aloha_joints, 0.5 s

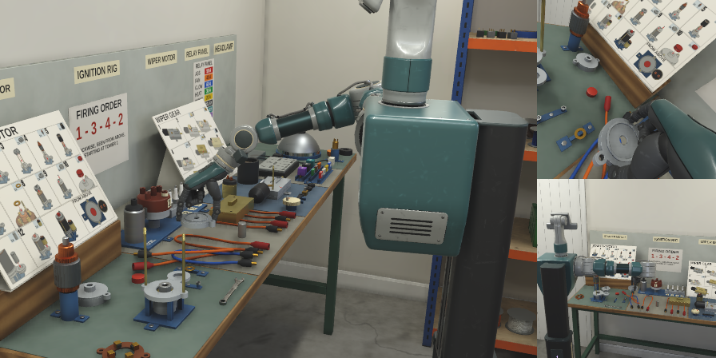R joints 61 89 -80 99 98 -34 -11, 489 -412 119, 1 8 -100, 96 28 3, 45, tips 15 10 125, 15 94 126, 6 45 63, -10 43 56, -22 42 51. Torso joints 781. Base. Camera 127 1027 656, 13 -95 -28, -99 -14 4
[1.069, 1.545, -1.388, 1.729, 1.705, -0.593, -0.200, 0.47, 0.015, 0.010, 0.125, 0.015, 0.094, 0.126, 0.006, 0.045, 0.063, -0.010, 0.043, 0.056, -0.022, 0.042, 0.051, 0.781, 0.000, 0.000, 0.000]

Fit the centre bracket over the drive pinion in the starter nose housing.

[1.119, 1.471, -1.298, 2.023, 1.321, -0.758, 0.319, 0.31, 0.016, 0.030, 0.123, 0.016, 0.076, 0.127, 0.006, 0.045, 0.063, -0.010, 0.043, 0.055, -0.021, 0.041, 0.051, 0.781, 0.000, 0.000, 0.000]
